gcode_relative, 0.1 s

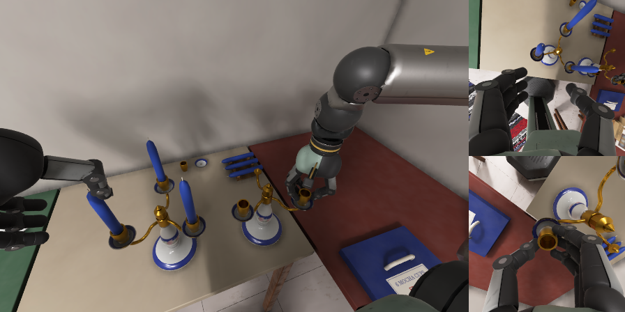R 380 -314 211, 1 1 -100, 73 68 1, 22, tips 0 -19 144, 23 17 146, 0 21 147, -23 12 145. L 351 119 402, 32 -13 -94, 9 -98 17, 64, tips 0 42 145, 23 -40 147, 0 -40 147, -23 -40 147. Base. Camera 132 -30 621, 71 -25 -66, -34 -94 0

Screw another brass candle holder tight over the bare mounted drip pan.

T1 G91 G1 X-2.2 Y0.4 Z0.1 A-0.2 B0.1 C-11.8 S20.4
T1 M100 (thumb) 0.0 -4.1 1.0
T1 M100 (index) 0.0 2.0 0.0
T1 M100 (middle) 0.0 4.1 1.1
T2 G91 G1 X0.0 Y0.0 Z0.0 A0.0 B0.0 C0.0 S64.5
